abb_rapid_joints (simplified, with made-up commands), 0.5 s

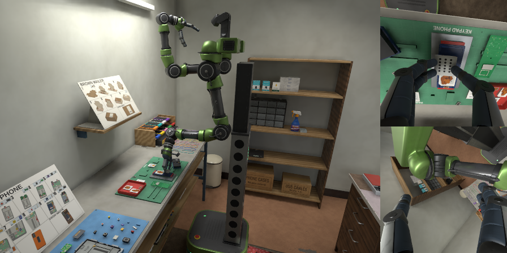R joints -34 80 95 7 101 -3, 305 -111 1762, -57 -42 -71, 50 51 -70, 126, tips 0 -75 146, 12 74 147, -12 74 147. L joints -2 -21 106 -42 -85 -84, 344 287 916, 5 3 -100, 0 100 3, 26, tips 0 23 145, 12 -20 147, -12 -20 147. Torso joints 823. Base. Camera -202 1627 1694, 26 -91 -31, -96 -28 2
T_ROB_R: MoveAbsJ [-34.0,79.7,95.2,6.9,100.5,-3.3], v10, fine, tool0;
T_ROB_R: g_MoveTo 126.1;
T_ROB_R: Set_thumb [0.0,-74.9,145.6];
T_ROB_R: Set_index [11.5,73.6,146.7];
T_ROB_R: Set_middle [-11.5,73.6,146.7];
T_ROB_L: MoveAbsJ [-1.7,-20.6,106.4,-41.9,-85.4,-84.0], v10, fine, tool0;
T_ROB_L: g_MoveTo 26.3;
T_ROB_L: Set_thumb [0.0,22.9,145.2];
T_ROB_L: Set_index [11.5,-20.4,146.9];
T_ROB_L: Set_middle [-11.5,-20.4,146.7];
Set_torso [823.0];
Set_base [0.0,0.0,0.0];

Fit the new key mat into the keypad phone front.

T_ROB_L: MoveAbsJ [0.6,-22.4,106.8,-43.0,-82.8,-84.6], v40, fine, tool0;
T_ROB_L: g_MoveTo 11.3;
T_ROB_L: Set_thumb [0.0,12.2,141.7];
T_ROB_L: Set_index [11.5,-12.4,144.6];
T_ROB_L: Set_middle [-11.5,-12.1,143.9];
Set_base [0.0,-0.1,0.0];
